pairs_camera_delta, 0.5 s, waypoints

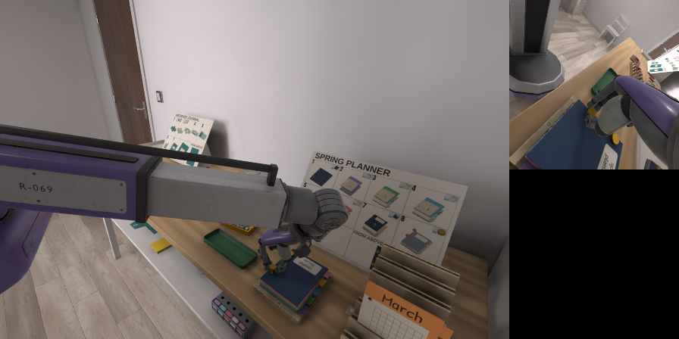R 46 248 594, 0 92 38, -85 -21 49, 13, tips 14 33 122, 23 61 122, 6 61 123, -8 28 65, -17 31 56. Base. Camera 517, 1 -92 -38

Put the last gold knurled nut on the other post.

position x=+0 y=+5 z=+2 grip=-13 thumb thumb_x=+0 thumb_y=+12 thumb_z=-4 index index_x=-1 index_y=-4 index_z=-1 middle middle_x=+0 middle_y=-10 middle_z=-4 ring ring_x=+0 ring_y=+0 ring_z=-2 little little_x=+0 little_y=+0 little_z=+1
